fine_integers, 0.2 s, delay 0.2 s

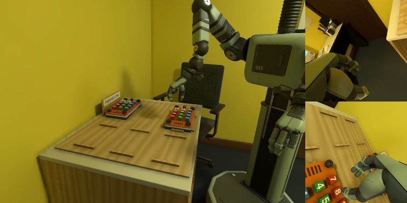R 434 -250 146, -2 1 -100, 92 -39 -2, 35, tips 13 15 104, 20 63 105, 5 63 105, -9 34 55. L 467 252 165, 2 -2 -100, -99 -12 -1, 35, tips 12 -15 104, 20 -63 105, 6 -63 105, -9 -34 56. Base. Camera 948 436 433, -45 -83 -33, -88 48 0
43446,-25023,14571,-26034,-17297,140,3481,1263,1547,10450,1984,6281,10498,515,6296,10519,-853,3362,5524,46684,25198,16550,23511,-20817,363,3495,1233,-1534,10422,2034,-6268,10516,562,-6310,10523,-870,-3385,5551,0,0,0

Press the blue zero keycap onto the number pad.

45977,-24841,15891,-23154,-21128,-40,3540,1247,1554,10452,1982,6312,10496,515,6337,10536,-855,3361,5534,46667,25095,16577,23513,-20810,365,3519,1245,-1519,10423,2035,-6249,10513,565,-6323,10525,-868,-3385,5561,-1,6,-2
